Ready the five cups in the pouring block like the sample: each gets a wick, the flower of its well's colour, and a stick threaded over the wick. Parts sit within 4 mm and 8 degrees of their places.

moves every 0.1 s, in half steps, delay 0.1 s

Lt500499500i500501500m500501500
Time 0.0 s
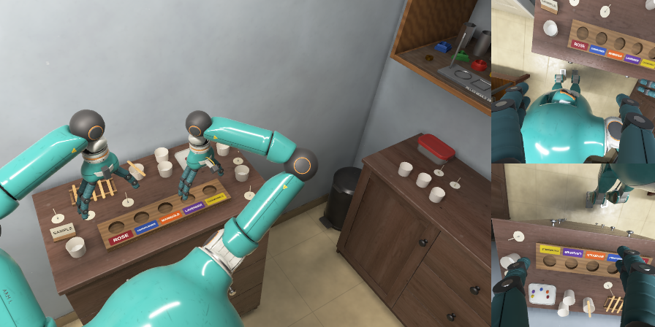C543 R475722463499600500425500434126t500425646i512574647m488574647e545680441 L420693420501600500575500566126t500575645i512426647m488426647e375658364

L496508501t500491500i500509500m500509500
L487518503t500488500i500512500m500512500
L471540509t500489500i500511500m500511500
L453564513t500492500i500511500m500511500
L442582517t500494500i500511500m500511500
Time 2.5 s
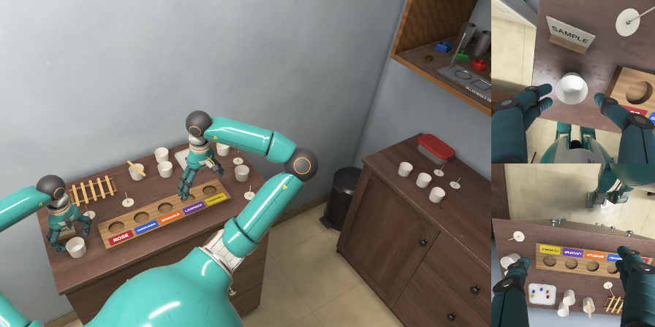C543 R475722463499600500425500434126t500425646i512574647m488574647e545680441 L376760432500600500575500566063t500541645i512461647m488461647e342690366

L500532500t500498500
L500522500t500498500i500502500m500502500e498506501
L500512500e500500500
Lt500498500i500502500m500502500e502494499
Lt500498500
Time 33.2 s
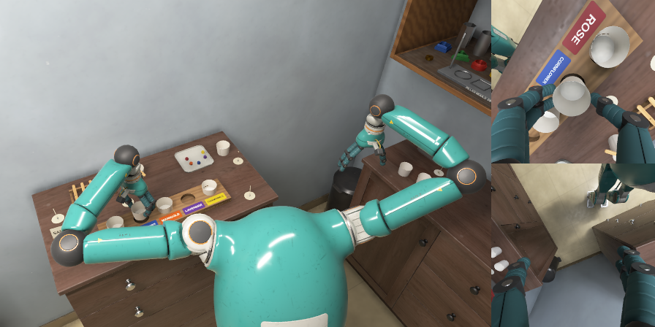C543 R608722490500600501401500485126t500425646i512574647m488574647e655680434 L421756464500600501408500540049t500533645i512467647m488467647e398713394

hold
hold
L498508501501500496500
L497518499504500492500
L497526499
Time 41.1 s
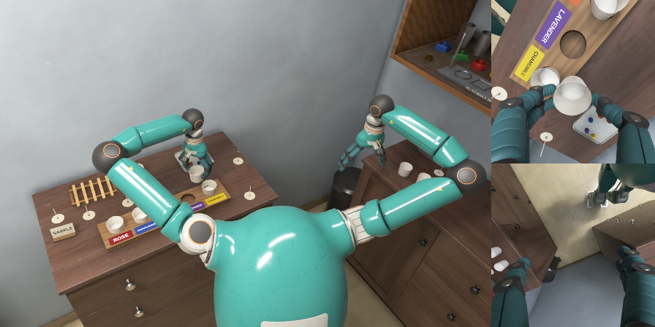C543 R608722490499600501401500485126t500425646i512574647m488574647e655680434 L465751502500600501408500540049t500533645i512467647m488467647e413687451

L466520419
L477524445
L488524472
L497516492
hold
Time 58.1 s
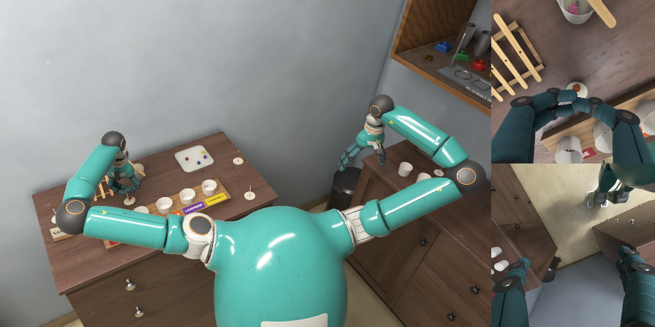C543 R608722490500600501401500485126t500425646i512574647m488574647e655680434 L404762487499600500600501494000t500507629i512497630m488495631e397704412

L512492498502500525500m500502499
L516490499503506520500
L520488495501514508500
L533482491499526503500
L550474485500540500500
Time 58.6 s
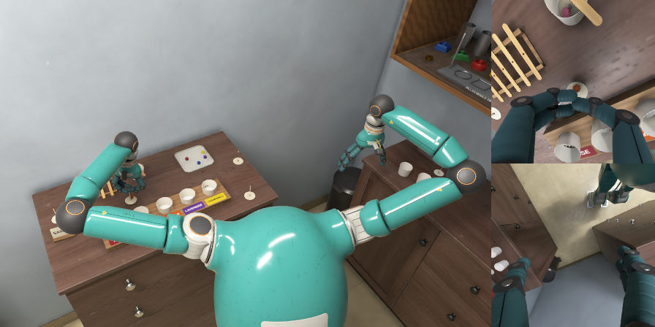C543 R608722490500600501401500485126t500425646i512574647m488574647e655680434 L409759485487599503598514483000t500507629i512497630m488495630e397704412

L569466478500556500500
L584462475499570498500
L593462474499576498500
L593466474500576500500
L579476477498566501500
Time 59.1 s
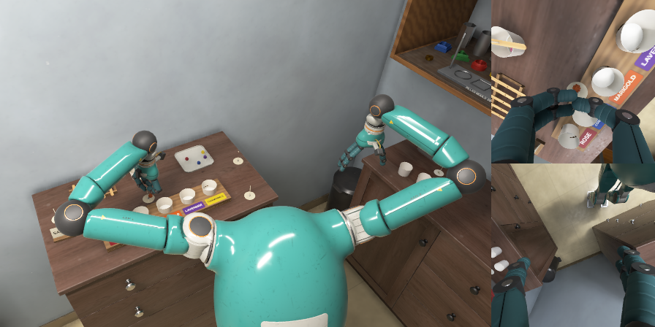C543 R608722490500600501401500485126t500425646i512574647m488574647e655680434 L431749479491599510570514430000t500507629i512497630m488495630e398702410

L563488480497552499500
L540502488499532498500
L520510495499516498500
L508510499499506498500
L502504499
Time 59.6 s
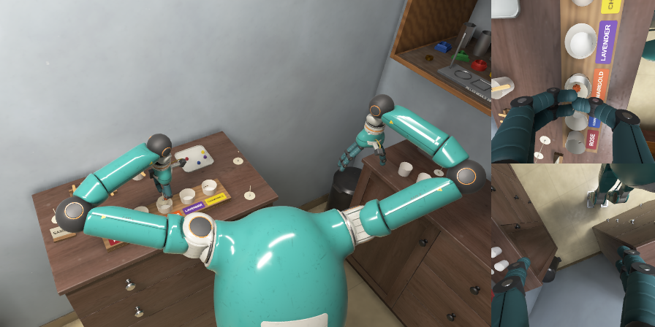C543 R608722490500600501401500485126t500425646i512574647m488574647e655680434 L441749476494599512547513413000t500507629i512497630m488495630e398702412

hold
hold
L501508502
L501516504502500499500
L501528502
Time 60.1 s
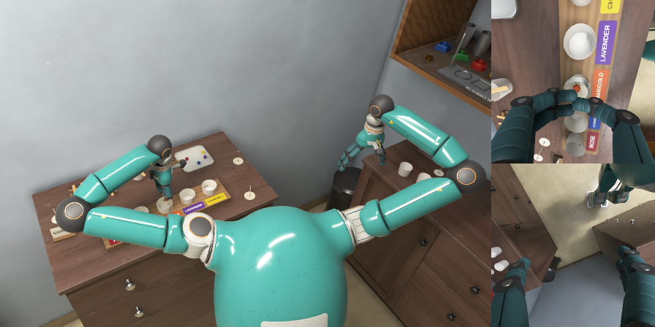C543 R608722490500600501401500485126t500425646i512574647m488574647e655680434 L441751477494599512548513413000t500507629i512497630m488495630e398702412

L500534500
L500538500
L500536500
L500530500
L500520500
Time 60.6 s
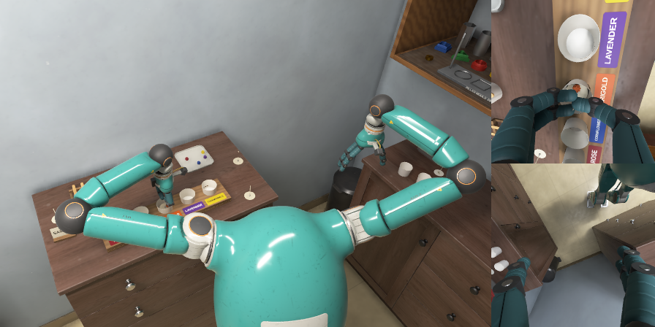C543 R608722490500600501401500485126t500425646i512574647m488574647e655680434 L441760477495599513547514413000t500507629i512497630m488495630e398703411

L500512500
L500508500t500499500i500501500
Lt500499500m500501500
Lt500501500i500499500m500499500
Lt500502500i500498500m500497500
Lt500504500i500496500m500496500
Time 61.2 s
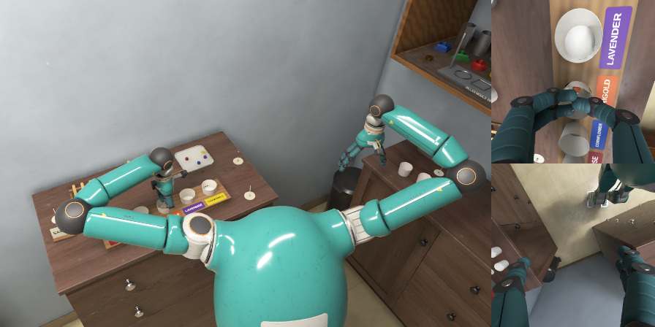C543 R608722490500600501401500485126t500425646i512574647m488574647e655680434 L441762477495599513548514413000t500508629i512496630m488494631e398703411

Lt500505500i500495500m500495500
Lt500507500i500490500m500492500
hold
hold
Lt500502500
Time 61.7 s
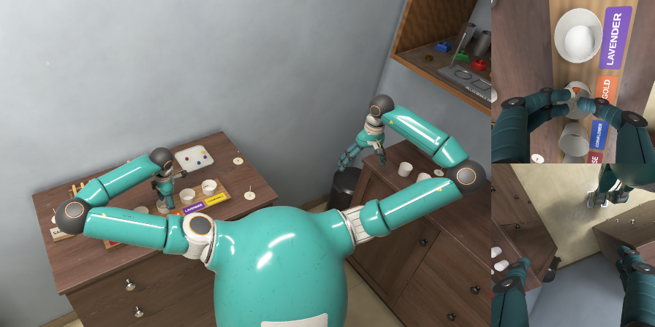C543 R608722490500600501401500485126t500425646i512574647m488574647e655680434 L441762477495599513548514413012t500515629i512487630m488486630e398703411

hold
Li500499500
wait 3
L500486500
L501472504500494500500
L508474523499468498500
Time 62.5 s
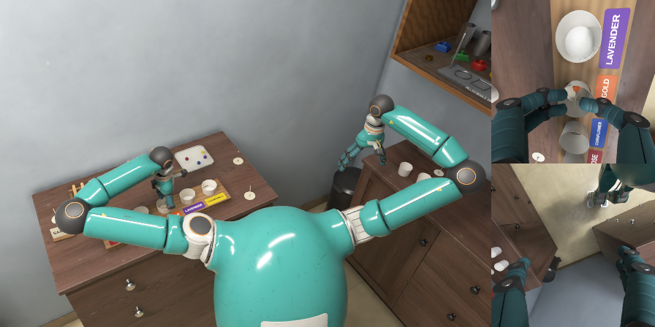C543 R608722490500600501401500485126t500425646i512574647m488574647e655680434 L441760477495599512548514413015t500517629i512485630m488485630e398703411

L518486545497438499500
L525498559497420499500e508490597
L526502563497412499500e517488598
L523504562499410498500e523490591
L523506562499410496500e525496584
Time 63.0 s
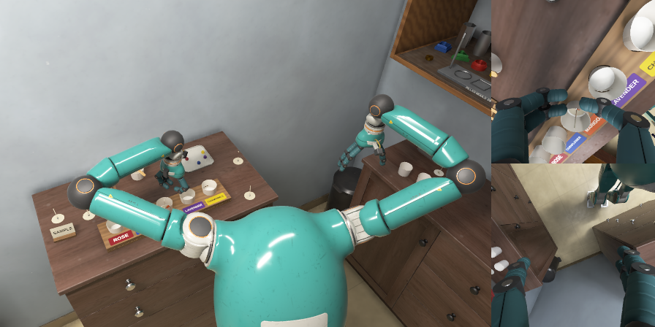C543 R608722490500600501401500485126t500425646i512574647m488574647e655680434 L447758491490599504593511466015t500517629i512485630m488485630e401701435

L523506562501408496500e529496577
L523510562501408497500
L526508563503410497500
L525508561503410497500
L523508562503410497500
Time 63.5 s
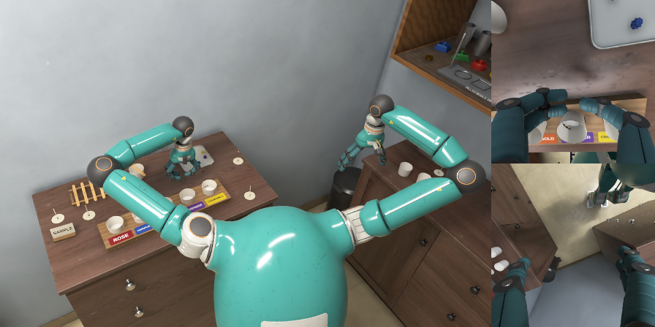C543 R608722490500600501401500485126t500425646i512574647m488574647e655680434 L453760506493600497592508539015t500517629i512485630m488485630e407700450

L523508562503410497500e532500550
L523508562503410497500e535494545
L525508561504408499500
L525510559504408499500
L523508562504410501500
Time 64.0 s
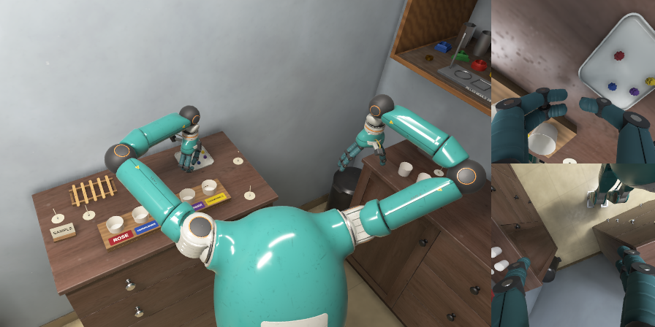C543 R608722490500600501401500485126t500425646i512574647m488574647e655680434 L460763524499600495523505597015t500517629i512485630m488485630e417701466

L523510562504410501500
L525510561504410501500
L525510559504410501500e545496537
L525510559504410501500
L522508558505414502500
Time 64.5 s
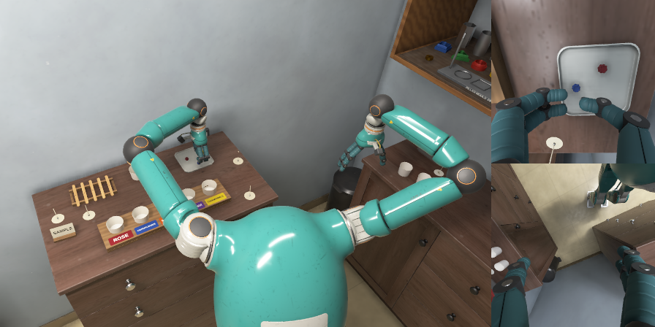C543 R608722490500600501401500485126t500425646i512574647m488574647e655680434 L466765539501600498451502587015t500517629i512485630m488485630e426701475

L521510554503420503500
L516506541503440501500
L510504524503462501500
L503502509
L501500504500496500500
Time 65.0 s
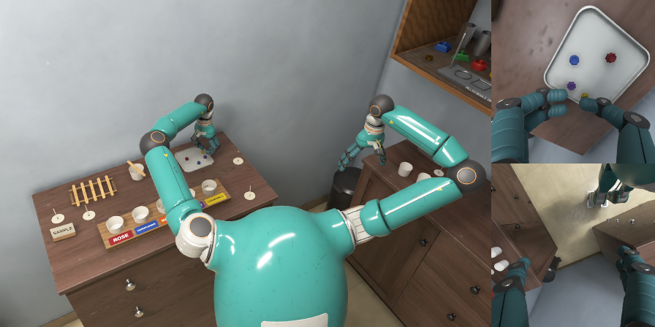C543 R608722490500600501401500485126t500425646i512574647m488574647e655680434 L470767550500600500412500548015t500517629i512485630m488485630e437703483

hold
hold
L494512487
L488524479
L490528482
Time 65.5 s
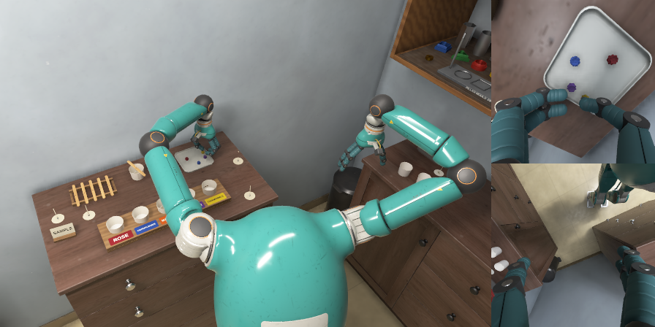C543 R608722490500600501401500485126t500425646i512574647m488574647e655680434 L470769548500600500412500548015t500517629i512485630m488485630e437703482

L495522493
L500516500
L501510502
L494504502
L486502503
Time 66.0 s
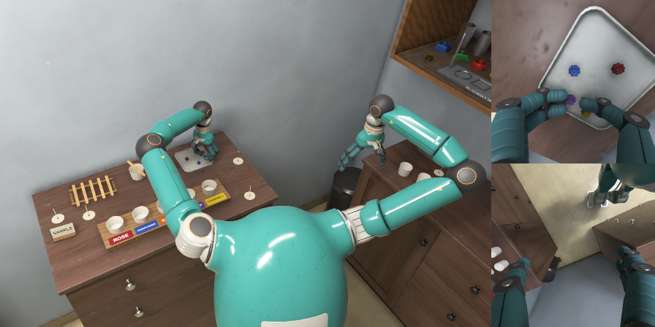C543 R608722490500600501401500485126t500425646i512574647m488574647e655680434 L468773547500600500412500548015t500517629i512485630m488485630e434705481

L482504504
L480506505
L480506505
L482504504
L491502503
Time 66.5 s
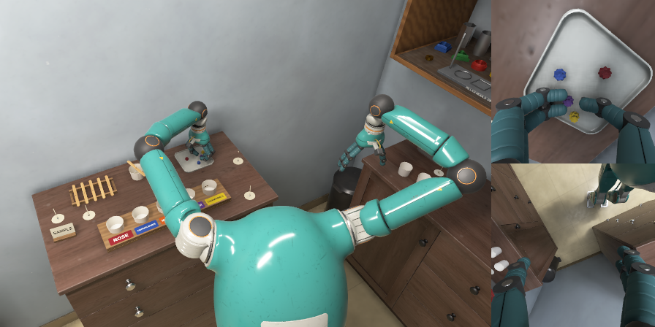C543 R608722490500600501401500485126t500425646i512574647m488574647e655680434 L464774548500600500412500548015t500517629i512485630m488485630e433706481

hold
L500500500
Lt500496500i500504500m500504500
Lt500495500i500505500m500505500
Lt500495500m500505500
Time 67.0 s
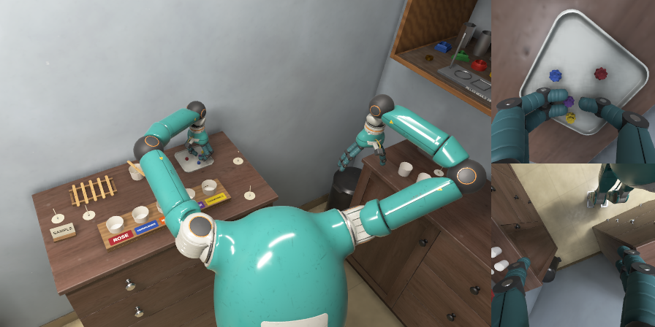C543 R608722490500600501401500485126t500425646i512574647m488574647e655680434 L463775548500600500412500548009t500514629i512487630m488488630e432706481

Lt500496500i500505500m500505500
Lt500502500i500505500m500505500
Lt500501500i500500499m500500499
Lt500499499i500500499m500500499
hold
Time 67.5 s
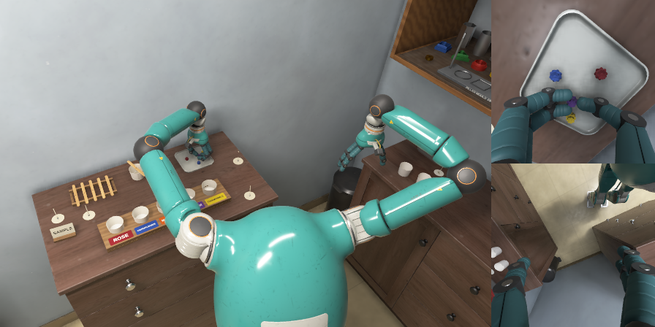C543 R608722490500600501401500485126t500425646i512574647m488574647e655680434 L463775548500600500412500548006t500513629i512490630m488491630e432706481

Lt500497499i500501500m500501500
hold
hold
L500490500
L505478496m500502499
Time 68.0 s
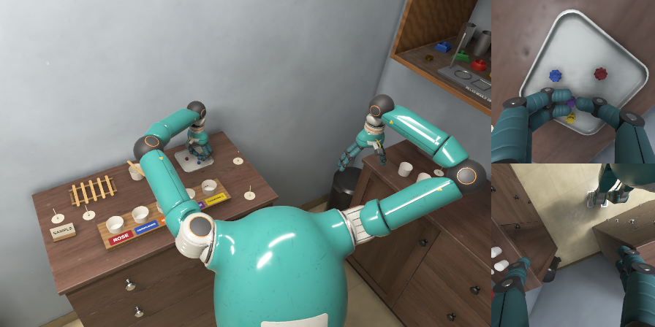C543 R608722490500600501401500485126t500425646i512574647m488574647e655680434 L463774548500600500412500548004t500512629i512490630m488490631e432706481

L524472479500504500500
L545474459500510500500
L561476443500514500500
L571476435500516500500
L576480431500518500500e500470487
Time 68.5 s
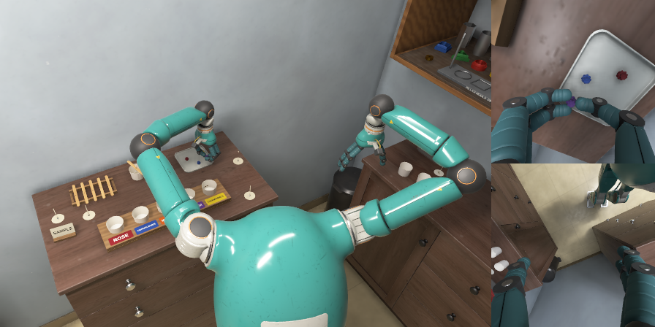C543 R608722490500600501401500485126t500425646i512574647m488574647e655680434 L475767537500600500417499556004t500512629i512490630m488491630e431700478

L578480431500518500500e508470493
L576482431498518501500e512474498
L576482431500518500500e519476500
L576486431499518498500
L576486431497516499500
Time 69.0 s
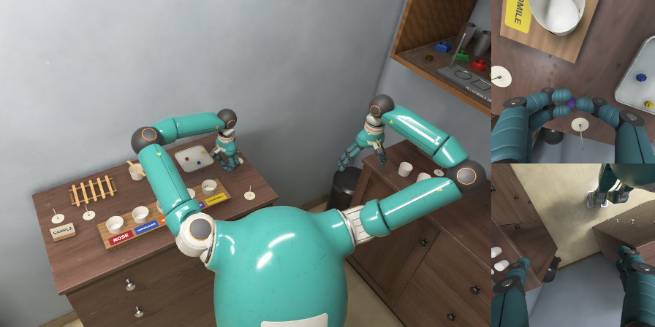C543 R608722490500600501401500485126t500425646i512574647m488574647e655680434 L496762518500600501428499569004t500512629i512490630m488491630e434693477

L576484431498516501500
L576488431500518500500
L569492438499516498500
L558496446497514499500
L540500463498510501500
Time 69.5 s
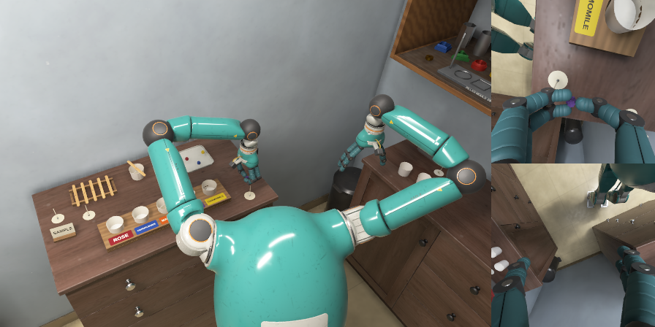C543 R608722490500600501401500485126t500425646i512574647m488574647e655680434 L515759501500600500439500579004t500512629i512490630m488491630e444688480

L524504479500506500500
L511504490
hold
hold
hold
L501506502
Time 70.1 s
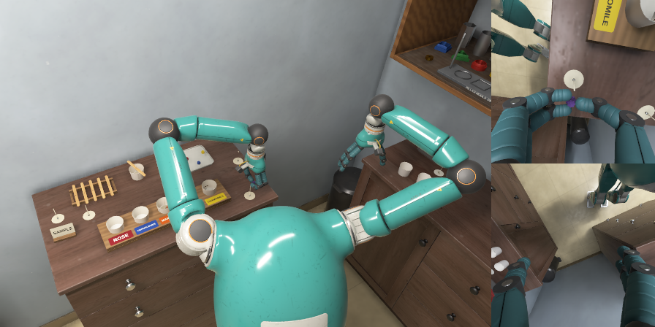C543 R608722490500600501401500485126t500425646i512574647m488574647e655680434 L518760498500600500441500581004t500512629i512490630m488491630e447688481

L501514502
L500532500
L500546500e508514510
L500552500
L500550500
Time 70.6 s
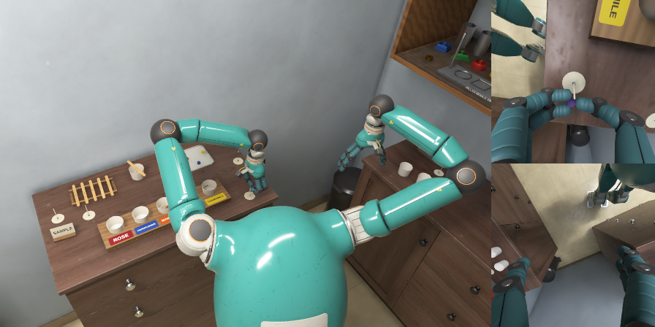C543 R608722490500600501401500485126t500425646i512574647m488574647e655680434 L518768498499600500441500580004t500512629i512490630m488491630e447690482

L500538500
L500524500
L500514500
L500508500m500501500
Lt500499500
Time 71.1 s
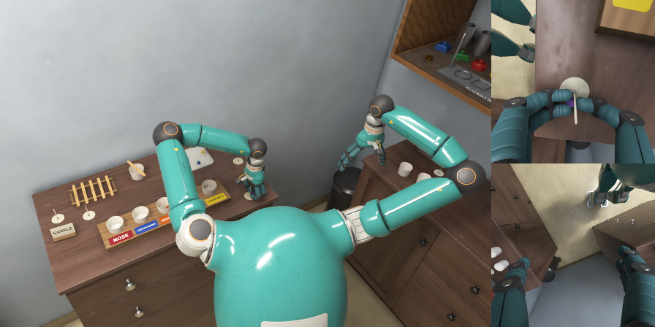C543 R608722490500600501401500485126t500425646i512574647m488574647e655680434 L518775498500600500441500581004t500512629i512490630m488491630e448694484

Lt500501500i500499500m500499500
Lt500503500i500497500m500498500
Lt500504500i500496500m500496500
Lt500505500i500495500m500495500
Lt500505500i500494500m500493500
Li500495501m500495500
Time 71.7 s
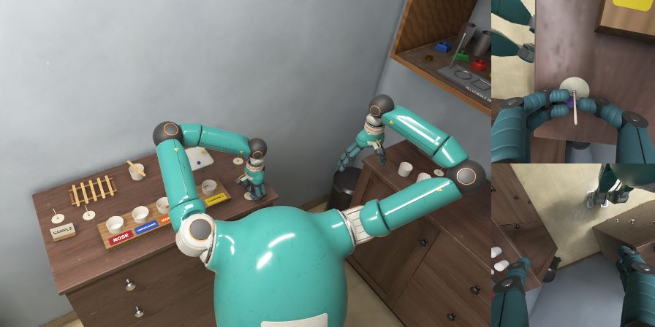C543 R608722490500600501401500485126t500425646i512574647m488574647e655680434 L518775498500600500441500581011t500515629i512487630m488487630e448694485

Lt500503501i500496501m500498500
Lt500501501i500497501
hold
Lt500499500
Li500499501
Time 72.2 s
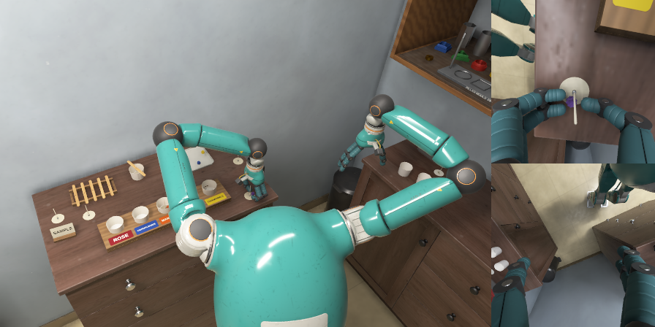C543 R608722490500600501401500485126t500425646i512574647m488574647e655680434 L518775498500600500441500581019t500519629i512482630m488483630e448694485

Li500500501
Lt500499500i500501501
Lt500498500i500501500m500501500
Lt500499500i500501500
L500498500i500501500
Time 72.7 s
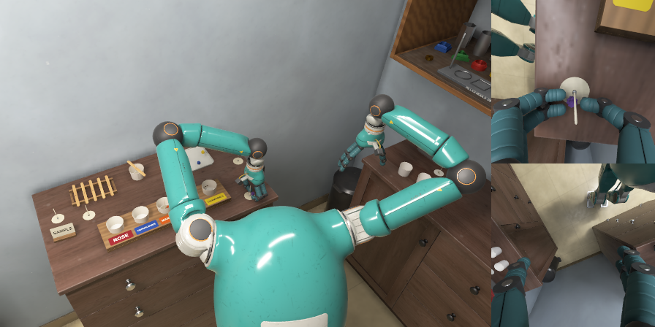C543 R608722490500600501401500485126t500425646i512574647m488574647e655680434 L518775498500600500441500581017t500517629i512483630m488483630e448694485

L500494500t500501500
L500484500m500499500
L499478498500504500500m500500501
L499480496500534500500t500498499i500501499m500502499
L499484492500570500500t500499500i500501500m500501500
